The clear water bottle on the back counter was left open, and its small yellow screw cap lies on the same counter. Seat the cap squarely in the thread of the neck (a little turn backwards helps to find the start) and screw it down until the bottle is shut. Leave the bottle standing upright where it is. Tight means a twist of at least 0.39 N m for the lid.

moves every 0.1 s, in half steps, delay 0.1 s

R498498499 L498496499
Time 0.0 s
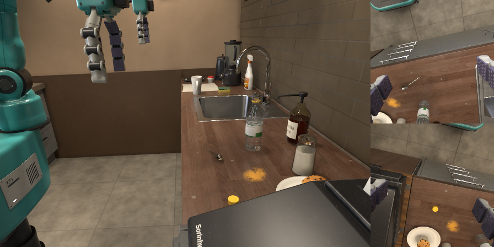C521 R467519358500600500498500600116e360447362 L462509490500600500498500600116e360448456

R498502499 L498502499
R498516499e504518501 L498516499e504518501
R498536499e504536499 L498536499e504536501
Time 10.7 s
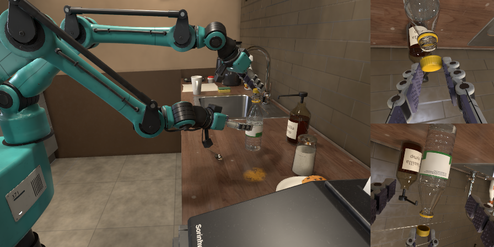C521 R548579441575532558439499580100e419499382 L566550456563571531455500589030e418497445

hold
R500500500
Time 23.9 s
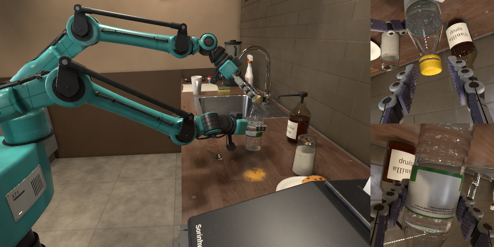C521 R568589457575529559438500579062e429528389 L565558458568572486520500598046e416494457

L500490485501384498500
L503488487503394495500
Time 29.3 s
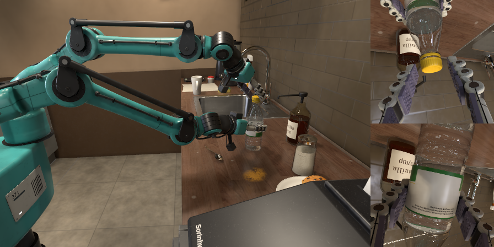C521 R568589457575529559438500579062e429527389 L565557455555571544438500578046e423506441

L497496497500500500460
L497496497500500500460
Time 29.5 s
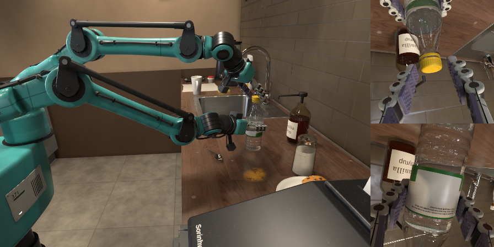C521 R568589457575529559438500579062e429527389 L565557455555571544437500578046e423506441

L498496499500500500460
L498496499500500500469
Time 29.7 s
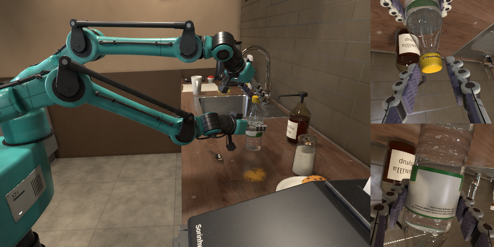C521 R568589457575529559438500579062e429527389 L565557455555571544437500578031e423506441

hold
L496496499500510500500
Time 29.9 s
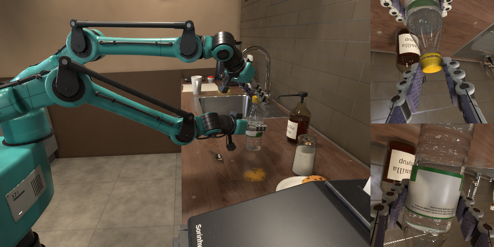C521 R568589457575529559438500579062e429527389 L565557455555571544437500578030e424506441

L496498501501528498500
L495498503500550498500
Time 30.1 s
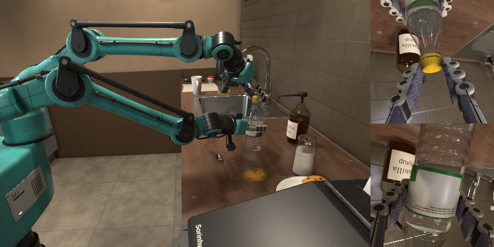C521 R568589457575529559438500579062e429527389 L565557455555571544438500578030e423506441

L495498505500572500500
L496500507500588500500
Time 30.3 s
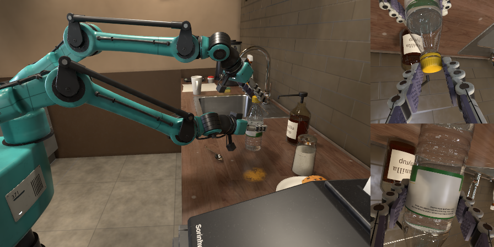C521 R568589457575529559438500579062e429527389 L565557455560571538447500585030e421501443

L496500507500596500500
L496498507500590498500
